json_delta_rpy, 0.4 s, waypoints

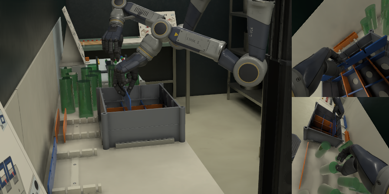R 466 -346 192, 0 0 -100, 42 91 0, 15, tips 15 32 124, 24 61 125, 6 62 125, -10 40 67, -22 39 60. L 476 16 139, 7 -1 -100, -100 1 -7, 0, tips 15 -39 124, 23 -53 125, 7 -53 125, -10 -42 56, -22 -42 51. Base. Camera 609 1262 475, -15 -95 -27, -99 17 -3

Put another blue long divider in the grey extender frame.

{"right": {"position": {"x": -0.1, "y": 0.2, "z": 0.1}, "grip": 0.16, "thumb": {"thumb_x": -0.1, "thumb_y": -0.2, "thumb_z": -0.2}, "index": {"index_x": 0.0, "index_y": 0.2, "index_z": 0.0}, "middle": {"middle_x": 0.0, "middle_y": 0.1, "middle_z": 0.0}, "ring": {"ring_x": 0.0, "ring_y": 0.0, "ring_z": 0.1}, "little": {"little_x": 0.2, "little_y": 0.0, "little_z": 0.1}}, "left": {"position": {"x": -0.5, "y": -0.2, "z": -18.3}, "grip": 0.01, "thumb": {"thumb_x": 1.9, "thumb_y": -14.5, "thumb_z": -5.5}, "index": {"index_x": -1.6, "index_y": 7.6, "index_z": -3.1}, "middle": {"middle_x": -0.7, "middle_y": 6.9, "middle_z": -3.9}, "ring": {"ring_x": -0.2, "ring_y": -0.3, "ring_z": -0.4}, "little": {"little_x": 0.8, "little_y": 1.0, "little_z": 0.7}}, "base": {"forward": 0.3, "left": 0.2, "turn_left": 0.0}}
